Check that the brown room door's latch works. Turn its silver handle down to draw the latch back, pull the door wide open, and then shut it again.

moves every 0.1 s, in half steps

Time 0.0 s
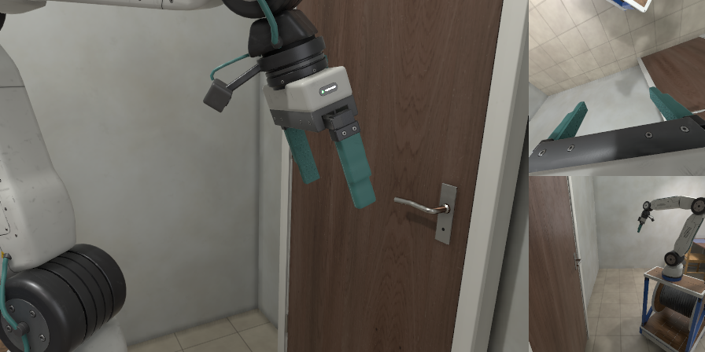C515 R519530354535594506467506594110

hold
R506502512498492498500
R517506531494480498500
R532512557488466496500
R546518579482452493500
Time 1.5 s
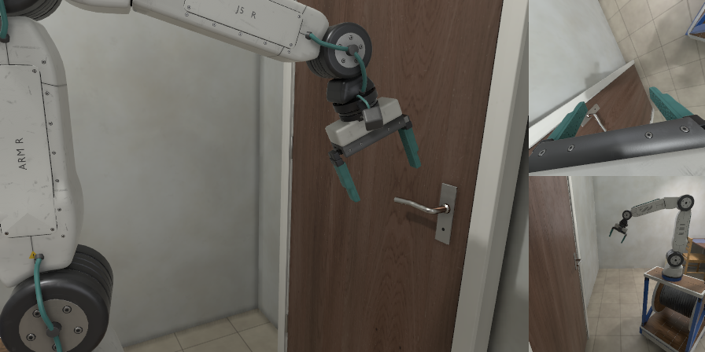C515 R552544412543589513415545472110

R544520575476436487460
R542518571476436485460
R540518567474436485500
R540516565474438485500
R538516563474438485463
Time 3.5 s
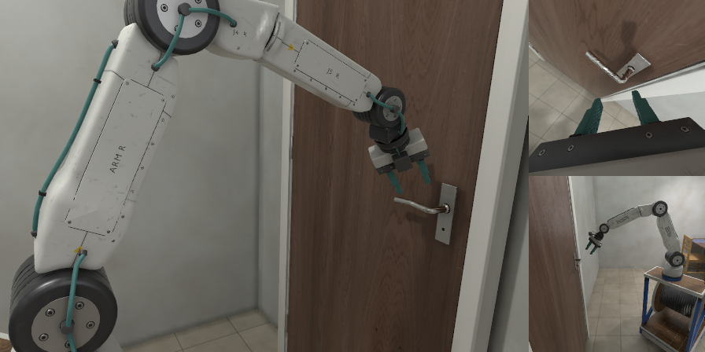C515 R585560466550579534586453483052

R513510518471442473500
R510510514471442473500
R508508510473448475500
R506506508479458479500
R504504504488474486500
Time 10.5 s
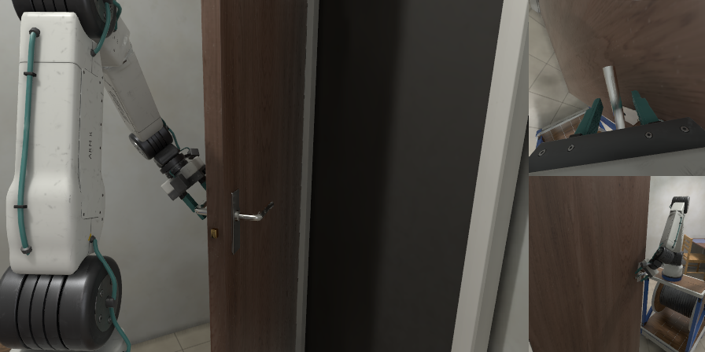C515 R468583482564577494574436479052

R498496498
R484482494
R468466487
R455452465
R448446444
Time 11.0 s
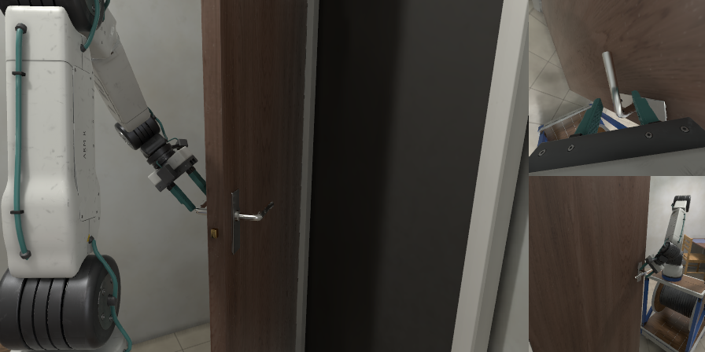C515 R460574476564577494574436479052

R448446430500500506500
R452452421502500512500
R459456415505500520500
R467460411507500530500
R477462407507502534500
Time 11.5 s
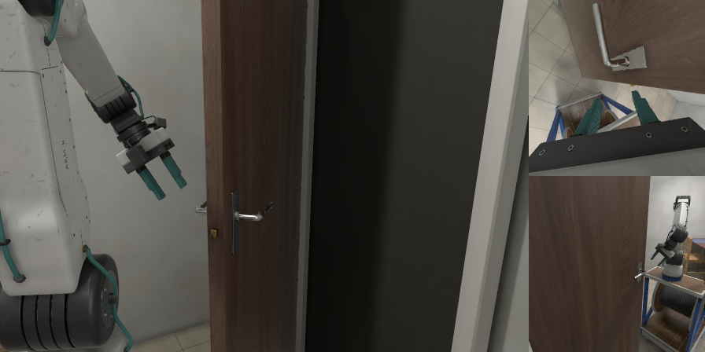C515 R448562454549587498584452476052

R487464404507502534500
R505468406507500534500
R523472409507500532500
R538478427507502530500
R546486443507502526500
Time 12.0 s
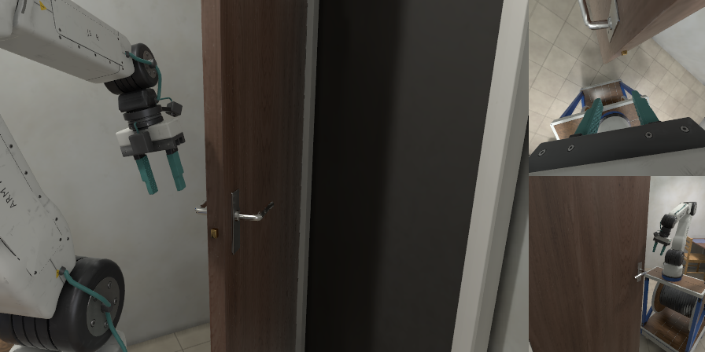C515 R453554430521598505595481473052

R553490454505500524500
R561494464505500524500
R565498472505502522500
R573502482505502524500
R588506491505500528500
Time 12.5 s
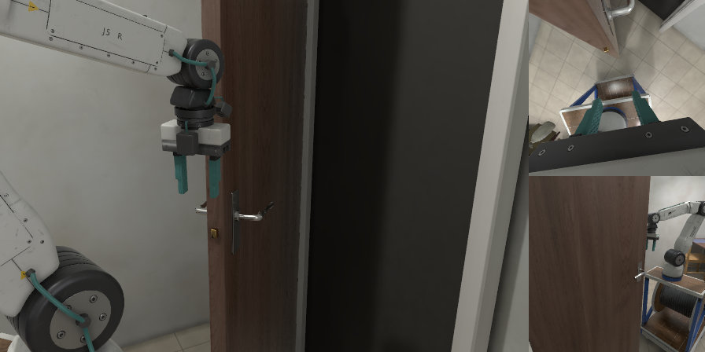C515 R471553422497599511596506473052

R594510509507500530500
R591516527507500530500
R581522548507500530500
R570528564507500530500
R556532576507500530500
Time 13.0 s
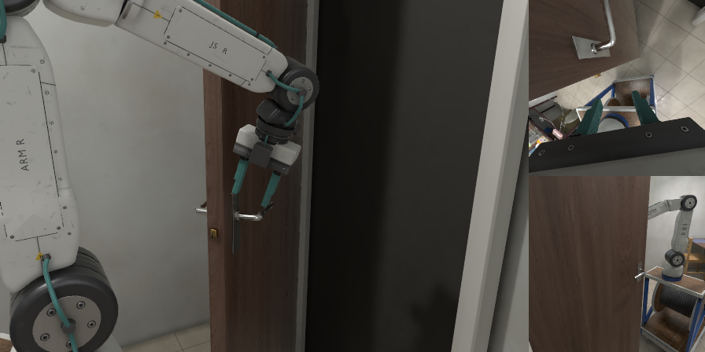C515 R494559434467593517590536475052

R541534585509502532500
R529536591509502532500
R519538593509500530500
R511538584507500522500
R504532566504500510500
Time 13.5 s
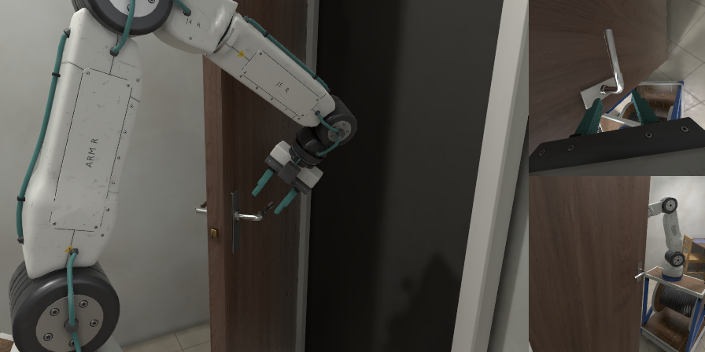C515 R500569458445580523577559477052

R501520540
R500508516500502500500
hold
hold
hold
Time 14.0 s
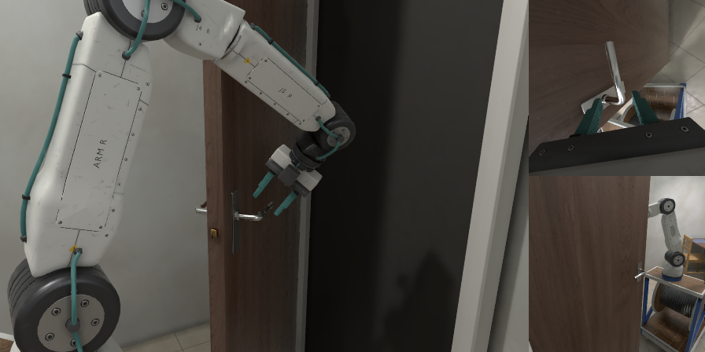C515 R500571462445580524577560477052

hold
R505506522
R509514544
R508524550
R497530548
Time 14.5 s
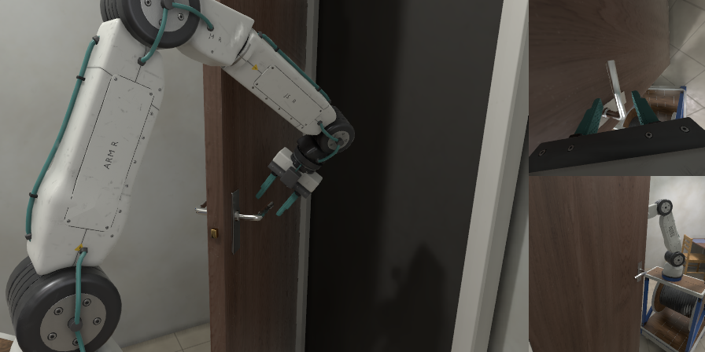C515 R501575470445580523577560477052

R487536536
R481536525502500500460
R482528513502500500460
R486520506500500500460
R492510504
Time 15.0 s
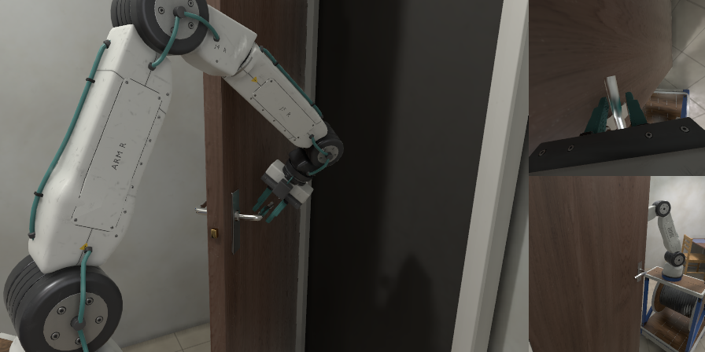C515 R497583476445580524577560477017

R498502502500502500478
R500500500500500500492
R500500500500500500492
R500500500500500500492
hold
